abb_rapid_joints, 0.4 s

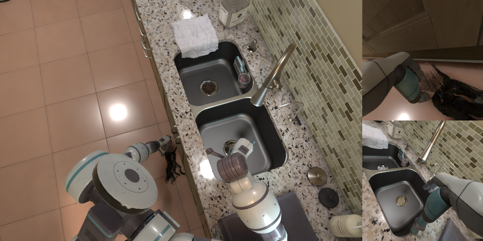R joints 141 60 -57 128 -94 106 -116, 587 -223 1098, 0 0 -100, 100 0 0, 119, tips 21 -14 152, 30 130 154, 6 130 155. L joints 47 14 -22 42 -10 -4 49, 638 275 24, 10 -14 -98, -98 -17 -8, 37, tips 18 -18 153, 29 -71 155, 6 -80 155. Torso joints 216. Camera 196 -250 2255, 28 25 -93, 67 -74 1
T_ROB_R: MoveAbsJ [140.6,60.0,-56.6,128.4,-93.5,106.1,-115.8], vmax, fine, tool0;
T_ROB_R: g_MoveTo 119.0;
T_ROB_R: Set_thumb [21.3,-13.6,151.9];
T_ROB_R: Set_index [30.0,129.6,153.6];
T_ROB_R: Set_middle [5.7,130.3,154.5];
T_ROB_L: MoveAbsJ [46.7,14.3,-21.9,41.6,-10.4,-3.9,49.1], vmax, fine, tool0;
T_ROB_L: g_MoveTo 37.1;
T_ROB_L: Set_thumb [18.2,-17.9,153.4];
T_ROB_L: Set_index [29.4,-70.8,155.0];
T_ROB_L: Set_middle [5.8,-80.1,154.9];
Set_torso [216.0];

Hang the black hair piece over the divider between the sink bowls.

T_ROB_R: MoveAbsJ [140.6,59.8,-56.7,128.2,-93.6,106.1,-115.9], vmax, fine, tool0;
T_ROB_L: MoveAbsJ [47.1,12.1,-17.3,38.8,-13.2,-0.8,47.6], vmax, fine, tool0;
T_ROB_L: g_MoveTo 16.2;
T_ROB_L: Set_thumb [21.1,-29.6,153.4];
T_ROB_L: Set_index [29.4,-60.2,154.2];
T_ROB_L: Set_middle [5.8,-70.6,154.7];
